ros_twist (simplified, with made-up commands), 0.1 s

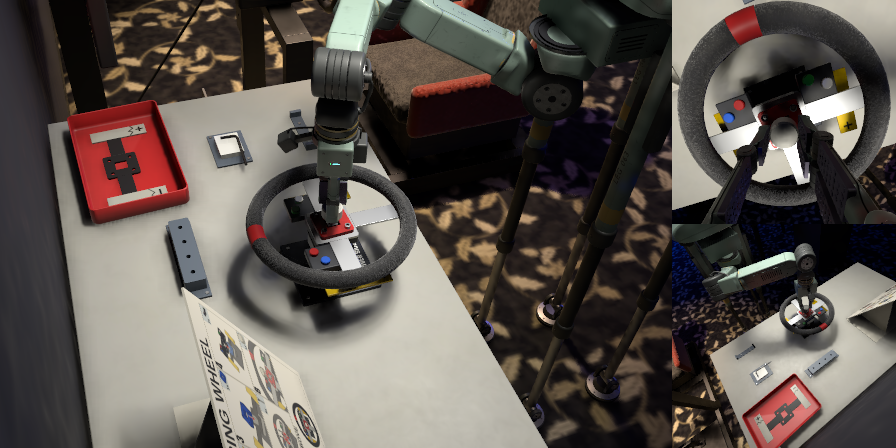R 717 157 1006, 0 0 -100, -35 -94 0, 32. Base. Camera 1033 967 1844, -26 -65 -71, -94 33 4

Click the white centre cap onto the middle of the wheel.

twist: {linear: {x: 0.004, y: -0.003, z: -0.021}, angular: {x: 0.00, y: 0.00, z: 0.00}}
gripper: {position: 0.000}
cmd_vel: {linear: {x: 0.000, y: 0.000}, angular: {z: 0.00}}
